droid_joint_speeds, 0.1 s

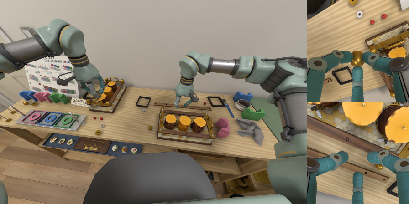R joints 100 38 -99 103 -116 103 138, 497 -185 128, 1 -1 -100, 29 96 -1, 35, tips 0 -26 147, 22 13 146, -22 13 146. L joints 108 44 -93 97 -117 120 95, 503 243 224, 0 -1 -100, 14 99 -1, 18, tips 0 16 147, 16 -9 147, -14 -8 146. Torso joints 331. Base. Head -4 45. Camera 108 -5 548, 70 -5 -71, -6 -100 0

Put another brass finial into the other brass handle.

[-0.19, -0.69, 0.02, -0.95, 0.02, -0.05, -0.06, 0.75, 0.000, 0.000, 0.000, 0.000, 0.000, 0.000, 0.000, 0.000, 0.000, 0.00, 0.00, 0.00, 0.00, 0.00, 0.00, 0.00, 0.98, 0.000, 0.000, 0.000, 0.000, 0.000, 0.000, 0.000, 0.000, 0.000, 0.000, 0.000, 0.000, 0.00, 0.00, 0.00]
